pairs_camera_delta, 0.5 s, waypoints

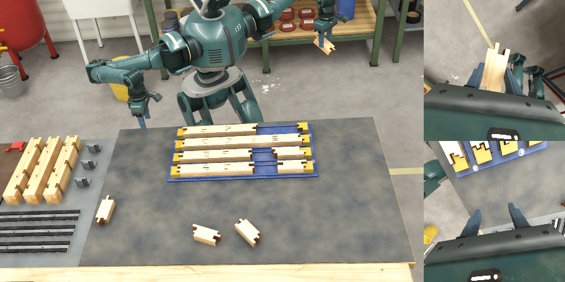R -263 -77 1856, 12 73 67, -11 68 -72, 59. L 512 -448 2119, 12 73 67, -71 54 -45, 43. Base. Camera 1332, -12 -72 -68

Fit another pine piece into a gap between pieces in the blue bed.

R: position x=+0 y=+0 z=+0 rotation rx=-0.1 ry=+0.0 rz=+0.0 | L: position x=+1 y=+0 z=+0 rotation rx=+0.1 ry=+0.0 rz=+0.0 grip=-10 | base forward=-29 left=-83 turn_left=+16.1
